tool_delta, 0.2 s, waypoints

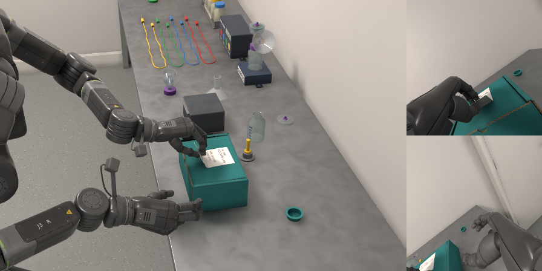R -42 842 973, 50 38 78, 84 0 -54, 60, tips 15 10 125, 24 84 126, 6 84 125, -10 40 66, -22 39 59. L -9 892 1224, 54 83 14, -80 56 -21, 1, tips 15 -39 124, 23 -55 125, 6 -55 125, -10 -43 56, -22 -42 51. Base. Camera 1009, 0 57 82, 100 0 0

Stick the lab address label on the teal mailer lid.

R500500500500500500501t500500500i500500500m500500500r500500500l501500499 L500493505479500500515t500507500i500497500m500497500r500501504l501503503 B501500500
